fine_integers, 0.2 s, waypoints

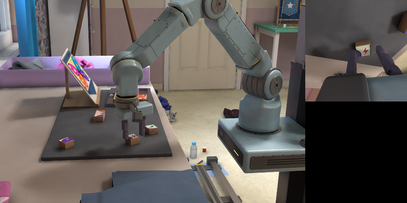R 561 256 44, 0 0 -100, -89 -45 0, 44. Camera 625 1346 482, -12 -95 -30, -99 12 1
56115,25593,4357,26700,-16487,-41,4410

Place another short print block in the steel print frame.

56027,25595,4291,26774,-16421,52,2910
